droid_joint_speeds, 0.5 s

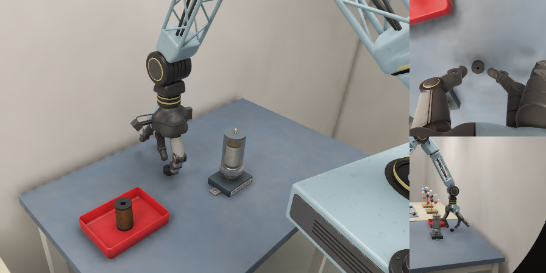R joints -38 39 -11 114 15 28 15, 579 286 850, 0 0 -100, 100 0 0, 44, tips 0 -35 176, 30 122 159, 0 32 178, -30 125 156. Torso joints 514. Camera -181 629 1453, 73 -44 -53, -49 -87 5

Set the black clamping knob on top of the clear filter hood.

[0.03, 0.07, 0.03, 0.00, 0.02, -0.06, -0.02, 0.71, 0.000, 0.000, 0.000, 0.000, 0.002, -0.002, 0.000, 0.002, 0.000, 0.000, 0.000, 0.000, 0.000]
